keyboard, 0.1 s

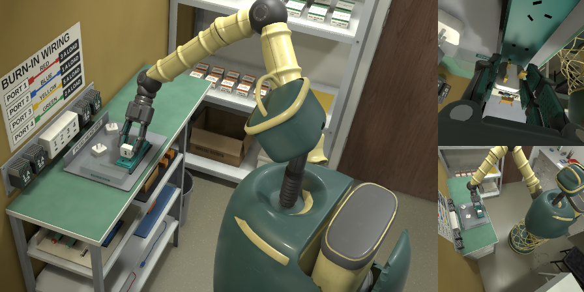R -201 1126 1350, -22 75 -62, 94 0 -33, 41. Base. Camera 1203, 6 63 77, 100 -9 0

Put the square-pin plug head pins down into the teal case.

> f5 x10
